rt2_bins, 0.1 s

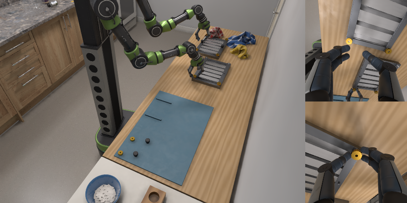R 549 104 908, 0 -1 -100, -94 -35 1, 22, tips 0 -20 146, 12 19 147, -12 19 147. L 541 476 997, 0 -1 -100, 100 -4 0, 30, tips 0 24 145, 12 -23 146, -12 -23 147. Base. Camera 609 -1236 1904, -19 69 -69, 96 27 0

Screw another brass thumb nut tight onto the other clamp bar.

0 128 128 128 128 128 88 247 128 130 127 128 126 128 128 127 128 128 128 128 128 128 128 195 128 128 128 128 128 128 128 128 128 128 128 128
